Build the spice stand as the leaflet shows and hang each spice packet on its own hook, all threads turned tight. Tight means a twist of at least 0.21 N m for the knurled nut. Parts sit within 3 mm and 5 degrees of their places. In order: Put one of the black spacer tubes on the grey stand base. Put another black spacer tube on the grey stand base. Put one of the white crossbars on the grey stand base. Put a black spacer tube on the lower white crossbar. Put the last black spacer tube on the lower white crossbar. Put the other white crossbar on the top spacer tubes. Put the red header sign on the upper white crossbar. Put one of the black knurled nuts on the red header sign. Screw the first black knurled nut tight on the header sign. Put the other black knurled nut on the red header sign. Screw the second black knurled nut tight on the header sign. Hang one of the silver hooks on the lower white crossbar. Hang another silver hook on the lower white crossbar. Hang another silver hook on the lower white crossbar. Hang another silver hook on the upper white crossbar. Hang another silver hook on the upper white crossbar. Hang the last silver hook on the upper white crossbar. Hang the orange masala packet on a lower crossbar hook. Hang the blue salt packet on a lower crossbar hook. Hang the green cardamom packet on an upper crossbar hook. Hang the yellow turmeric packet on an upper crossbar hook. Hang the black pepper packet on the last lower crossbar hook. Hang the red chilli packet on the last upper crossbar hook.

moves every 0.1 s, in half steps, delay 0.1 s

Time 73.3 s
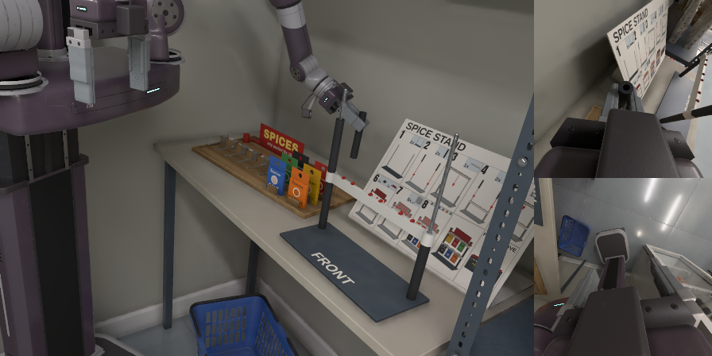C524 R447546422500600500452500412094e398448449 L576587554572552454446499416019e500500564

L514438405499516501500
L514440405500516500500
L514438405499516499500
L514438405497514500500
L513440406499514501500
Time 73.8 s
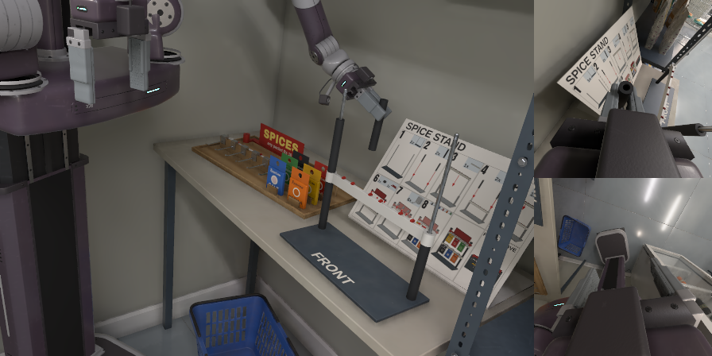C524 R447546422500600500452500412094e398448449 L580571529564552444435498424019e500488550

L514438408500514500500
L514438408500514500500
L511438408500516500500
L510438409499516499500
L511438408499514499500
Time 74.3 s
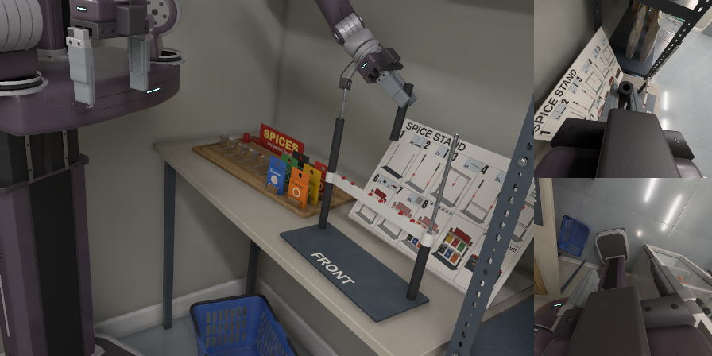C524 R447547422500600500452500412094e398448449 L585555504556552436426498433019e499481538

L510440409500512497500
L509440408500514497500
L507440407499514499500
L507442407499512499500
L506442408500510497500
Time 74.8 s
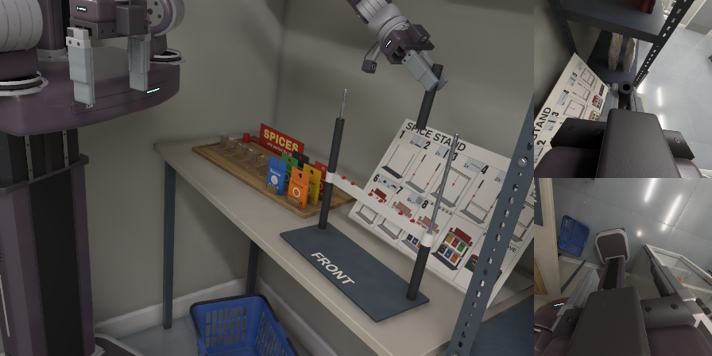C524 R447547422500600500452500412094e398448449 L588540478549552430418499442019e499477527

L503444411499510496500
L502454426497510497500
L501466448
L500482475499502499500
hold
